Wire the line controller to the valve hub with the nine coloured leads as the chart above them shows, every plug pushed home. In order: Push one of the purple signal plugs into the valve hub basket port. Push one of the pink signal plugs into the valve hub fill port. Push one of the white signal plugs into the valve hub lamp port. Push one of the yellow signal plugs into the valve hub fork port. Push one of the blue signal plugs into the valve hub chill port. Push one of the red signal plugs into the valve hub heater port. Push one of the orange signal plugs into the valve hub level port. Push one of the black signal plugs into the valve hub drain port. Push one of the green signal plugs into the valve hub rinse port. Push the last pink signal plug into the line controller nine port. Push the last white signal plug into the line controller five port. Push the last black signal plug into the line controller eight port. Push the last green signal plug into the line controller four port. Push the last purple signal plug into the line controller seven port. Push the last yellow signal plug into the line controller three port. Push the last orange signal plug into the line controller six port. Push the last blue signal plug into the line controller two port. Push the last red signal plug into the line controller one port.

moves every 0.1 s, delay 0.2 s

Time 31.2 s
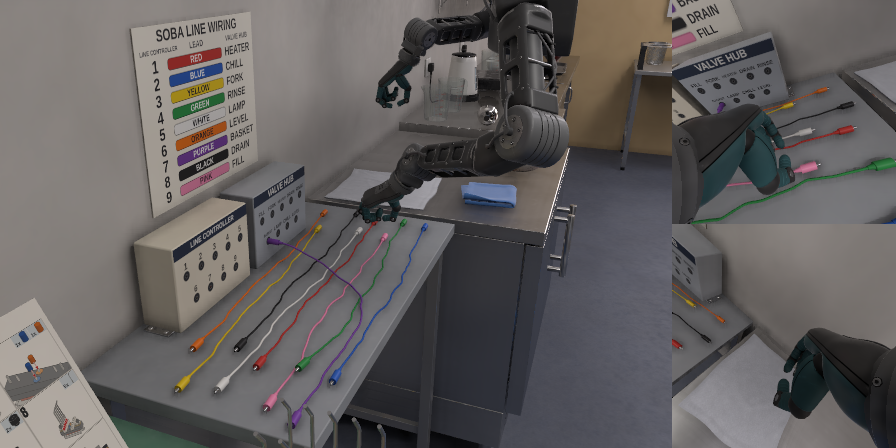C523 R542600719520598495405521523005t517533606i518561608m506543574r490540566e628542772 L525653621509596527597498476004t518467606i518439608m507457575r490460566e582571527

L499501500
hold
hold
hold
L501511503500499500500
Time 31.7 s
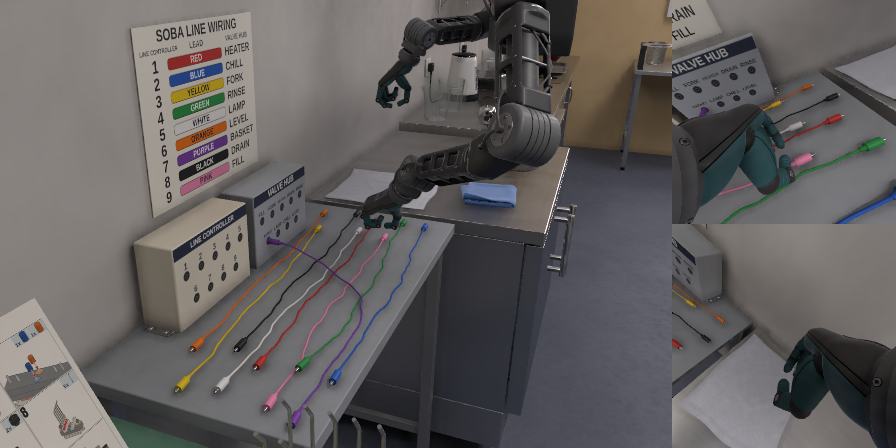C523 R542600719520598495405521523005t517533606i518561608m506543574r490540566e628542772 L526656621510596527594500465004t518467606i518439608m507457575r490460566e579570526

L502522505500498500500
L503526505500497500500e507512515
L501521502
L500514500
L500509500t500495500i500505500
